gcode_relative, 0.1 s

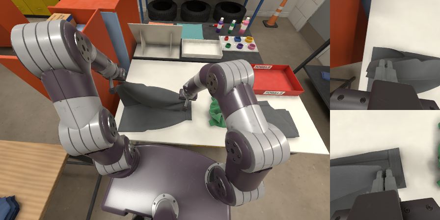R 491 -19 132, 35 4 -94, 10 -100 0, 7. L 452 341 270, 46 4 -89, 9 -100 0, 4. Base. Head 12 60. Camera 8 15 811, 49 10 -87, 20 -98 0

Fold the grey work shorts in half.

T1 G91 G1 X0.0 Y0.0 Z0.0 A0.0 B0.0 C0.0 S7.9
T2 G91 G1 X-0.5 Y0.4 Z-0.3 A0.0 B0.0 C0.0 S2.0
